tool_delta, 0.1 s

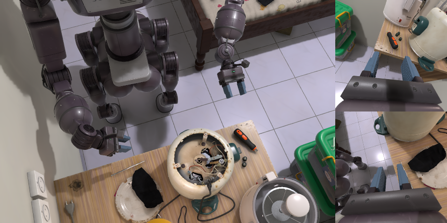R -171 1152 359, 72 69 6, 15 -7 -99, 30. L 269 1189 588, 26 30 -92, -92 -21 -33, 55. Camera 1281, -1 92 39, 100 1 0

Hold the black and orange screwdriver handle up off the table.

R476523501510501495500 L506504542516491498500
